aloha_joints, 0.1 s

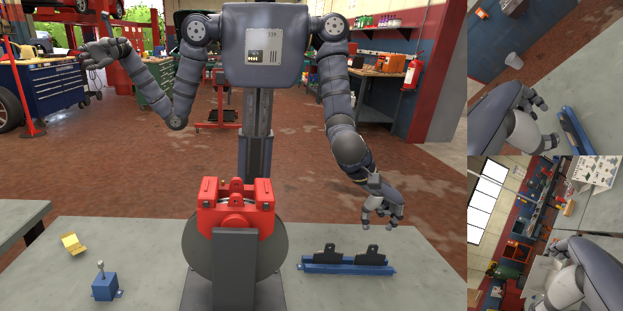R joints 0 14 82 136 86 -89 76, 323 -448 538, 76 64 13, 65 -72 -24, 96, tips 15 -12 123, 21 106 124, 4 106 125, -13 107 122, -28 104 102. L joints 27 7 -17 78 -24 -110 96, 545 283 149, 0 0 -100, 3 -100 0, 24, tips 15 -19 125, 15 -74 126, 6 -43 74, -10 -40 66, -22 -39 60. Torso joints 842. Base. Camera 1110 -53 568, -92 -4 -40, -5 100 2
[0.473, 0.118, -0.304, 1.360, -0.411, -1.922, 1.684, 0.25, 0.015, -0.019, 0.125, 0.015, -0.074, 0.126, 0.006, -0.043, 0.074, -0.010, -0.040, 0.066, -0.022, -0.039, 0.060, 0.006, 0.240, 1.426, 2.380, 1.504, -1.550, 1.325, 1.00, 0.015, -0.012, 0.123, 0.021, 0.106, 0.124, 0.004, 0.106, 0.125, -0.013, 0.107, 0.122, -0.028, 0.104, 0.102, 0.842, 0.000, 0.000, 0.000]

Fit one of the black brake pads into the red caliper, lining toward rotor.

[0.464, 0.115, -0.302, 1.332, -0.412, -1.888, 1.699, 0.25, 0.015, -0.019, 0.125, 0.015, -0.074, 0.126, 0.006, -0.043, 0.074, -0.010, -0.040, 0.065, -0.021, -0.039, 0.060, 0.006, 0.239, 1.426, 2.381, 1.503, -1.550, 1.326, 1.00, 0.015, -0.012, 0.123, 0.021, 0.106, 0.124, 0.004, 0.106, 0.125, -0.013, 0.107, 0.122, -0.028, 0.104, 0.102, 0.842, 0.000, 0.000, 0.000]
